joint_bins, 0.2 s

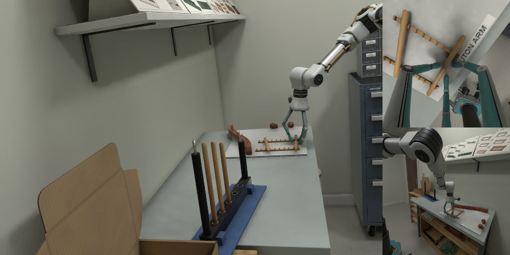R joints 48 86 -83 109 68 -52 -138, 412 -548 28, 12 -2 -99, -97 19 -12, 34, tips 0 -23 200, 20 11 200, -20 12 200. Torso joints 458. Base. Camera 689 1027 560, 12 -96 -25, -99 -8 -14

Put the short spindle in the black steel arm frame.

128 128 128 128 128 128 128 46 128 130 128 126 127 128 130 127 128 128 128 128 128
